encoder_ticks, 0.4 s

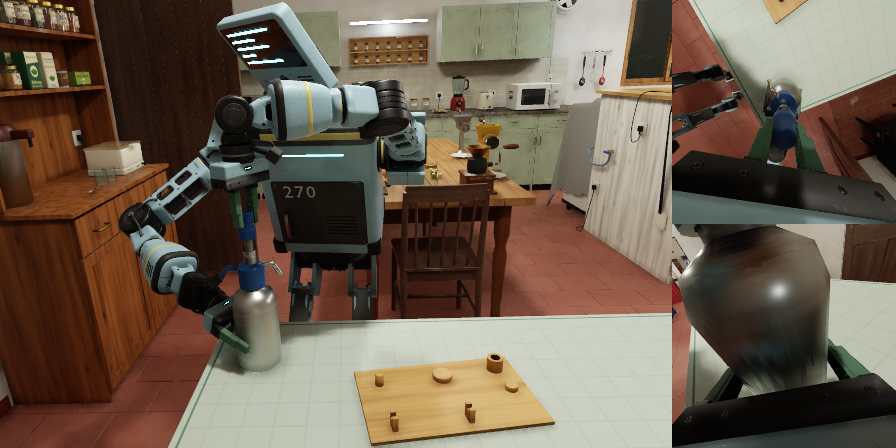R joints 69 46 -79 100 131 -11 101, 503 -61 64, 37 88 -30, 92 -39 0, 96. L joints 138 -3 -101 66 -63 90 128, 500 -67 331, 0 1 -100, 87 -49 0, 29. Torso joints 440. Base. Camera 1352 265 610, -94 -16 -31, -16 99 -4
2828,2568,1155,3183,3543,1917,3201,96,3615,2009,897,2803,1336,3070,3503,29,440,0,0,2048

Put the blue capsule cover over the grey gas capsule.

2829,2569,1153,3183,3543,1918,3202,80,3629,2005,835,2827,1372,3011,3831,16,440,0,0,2048
